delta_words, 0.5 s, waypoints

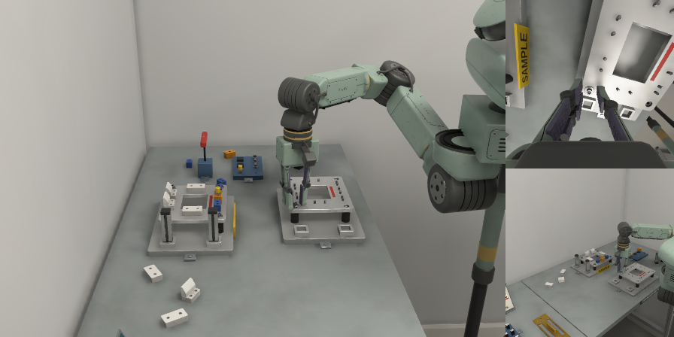R 94 594 1176, -1 100 0, 96 1 28, 24. Base. Camera 669, 0 40 92, 100 1 0

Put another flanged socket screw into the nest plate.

R left 1 up 13 away 3 cw 1 open 3 B500500500
